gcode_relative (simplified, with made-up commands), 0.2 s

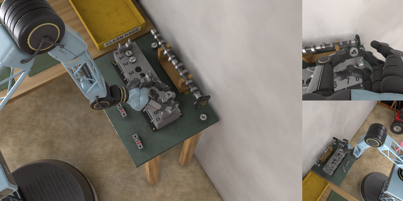R 789 -50 1016, 85 -29 -43, -32 -95 0, 24, tips 0 -21 176, 30 60 178, 0 27 180, -30 -25 119. Base. Camera 457 -496 2252, 20 34 -92, 85 -53 -1

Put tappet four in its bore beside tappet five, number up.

G91 G1 X-0.8 Y19.8 Z0.1 A0.4 B-0.2 C-8.2 S8.8
